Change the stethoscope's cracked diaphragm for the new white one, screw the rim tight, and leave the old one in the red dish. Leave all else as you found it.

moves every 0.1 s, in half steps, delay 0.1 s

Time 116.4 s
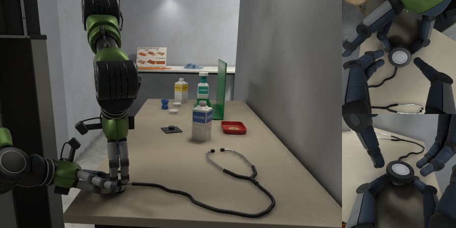C515 R470581400596525512519472406060t500481645i512604628m488513643e380491407 L471573400500600500470500596064t500541645i512460646m488460647e452480457

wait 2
L500498502
hold
Lt500496500i500504500m500504500
L498502502t500495500i500505500m500505500
L498506502t500495500m500505500
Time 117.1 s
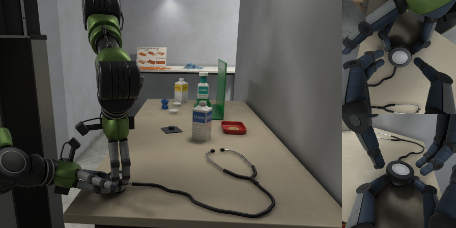C515 R470581400596525512519472406060t500481645i512604628m488513643e380491407 L471573400500600500469500595061t500540645i512462646m488462647e452480457

L498508502t500495500i500505500m500505500
L498506502t500495500i500505500m500505500
L498504500t500499500i500505500m500505500
L498504500t500501500i500505500m500505500
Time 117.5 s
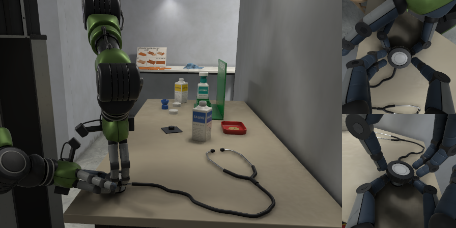C515 R470581400596525512519472406060t500481645i512604628m488513643e380491407 L471574400500600500469500595051t500535645i512467646m488467647e453480457

L498502502500504498500i500505500m500505500
L498502502500512498500i500505500m500505500
L498502504500534500500i500505500m500506500
L498502504500562500500t500499500m500500499
